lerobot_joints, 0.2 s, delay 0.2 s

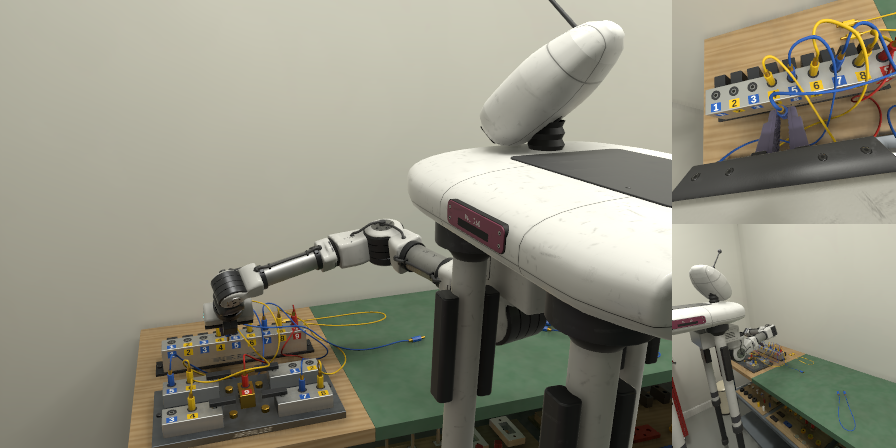R joints -11 96 -101 87 56 -86 102, 723 464 125, 66 1 -75, 1 -100 0, 13. Torso joints 667. Base. Camera -578 533 774, 92 -25 -29, -27 -96 -2
{"j1.pos": -11.5, "j2.pos": 95.8, "j3.pos": -101.2, "j4.pos": 86.6, "j5.pos": 55.7, "j6.pos": -85.7, "j7.pos": 101.9, "grip.pos": 11, "t1.pos": 667.5, "forward.pos": 0.0, "left.pos": 0.0, "turn_left.pos": 0.0}

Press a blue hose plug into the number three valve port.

{"j1.pos": -13.4, "j2.pos": 96.0, "j3.pos": -100.2, "j4.pos": 81.3, "j5.pos": 56.4, "j6.pos": -84.8, "j7.pos": 98.3, "grip.pos": 0, "t1.pos": 667.5, "forward.pos": 0.0, "left.pos": 0.0, "turn_left.pos": 0.0}
